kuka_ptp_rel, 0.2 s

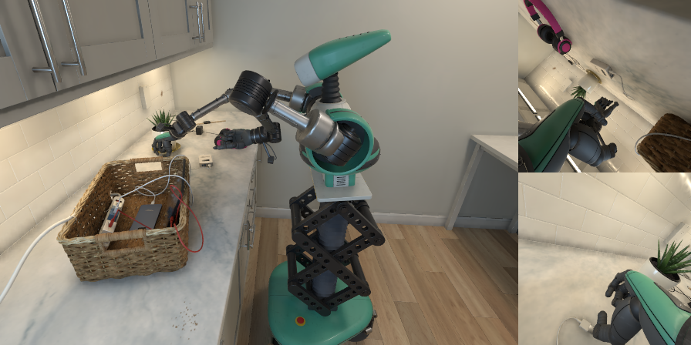R joints 111 13 -120 65 67 -61 104, 707 -83 971, 22 12 -97, 80 -58 12, 15, tips 17 26 106, 17 68 107, 6 43 74, -10 40 66, -21 39 60. L joints 128 5 -119 130 34 -94 26, 442 -12 1058, 86 50 -4, -46 81 36, 21, tips 15 -22 125, 16 -72 126, 7 -43 74, -10 -40 66, -21 -39 60. Torso joints 256. Base. Camera 236 1007 1494, 4 -88 -47, -100 -5 1

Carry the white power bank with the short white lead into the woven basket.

R: PTP_REL {A1 -2.67, A2 -1.93, A3 3.01, A4 -2.29, A5 1.49, A6 -7.83, A7 1.15}
R: GRIP(15.2)
L: PTP_REL {A1 -0.96, A2 2.57, A3 0.03, A4 2.39, A5 -2.42, A6 0.71, A7 -7.24}
SET_torso({t1 1.6})
